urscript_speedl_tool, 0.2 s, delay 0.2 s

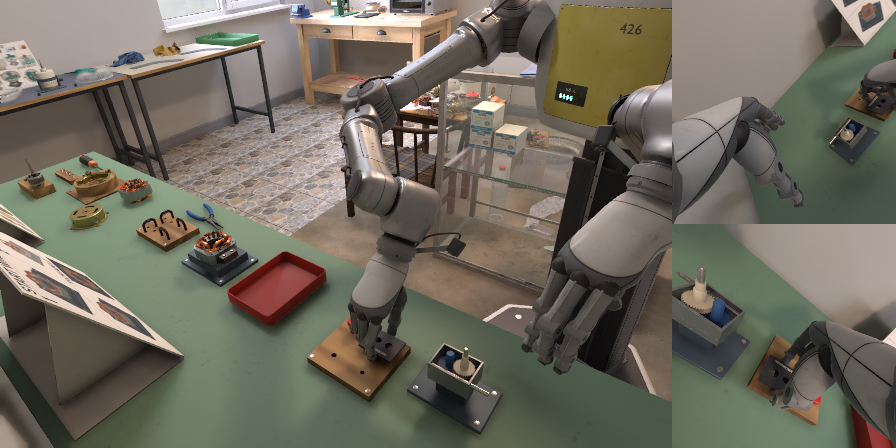R 30 556 502, -2 100 -2, -64 -3 -77, 29, tips 13 18 134, 16 80 136, 7 47 80, -11 44 71. L 231 360 341, 0 100 0, 85 0 53, 104, tips 9 10 133, 25 -112 135, 6 -113 135, -11 -113 131. Camera 587, -5 53 85, 100 8 0

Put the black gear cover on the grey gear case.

speedl(in_tool([0.000, 0.000, 0.000, 0.00, 0.00, 0.00]), a=5) # right
rq_move(225) # right
set_thumb([0.006, 0.015, -0.002]) # right
set_index([0.001, -0.010, -0.001]) # right
set_middle([0.000, 0.000, 0.000]) # right
set_ring([0.000, 0.000, -0.006]) # right
speedl(in_tool([0.000, 0.000, 0.000, 0.00, 0.00, 0.00]), a=5) # left
rq_move(0) # left
set_thumb([0.000, 0.000, 0.000]) # left
set_index([0.000, 0.000, 0.000]) # left
set_middle([0.000, 0.000, 0.000]) # left
set_ring([0.000, 0.000, 0.000]) # left
